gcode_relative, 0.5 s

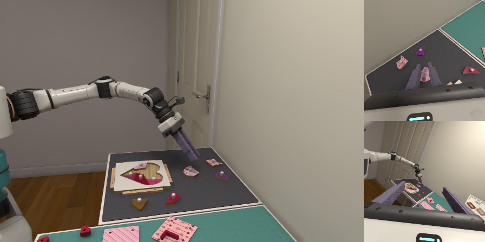R 403 -157 319, 30 95 -7, 92 -27 27, 128. L 639 493 73, 61 14 -78, 22 -97 0, 24. Base. Camera 974 -218 435, -46 84 -28, 87 49 3

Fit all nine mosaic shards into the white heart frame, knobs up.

T2 G91 G1 X58.0 Y22.8 Z-16.7 A-0.2 B0.3 C1.7 S23.5
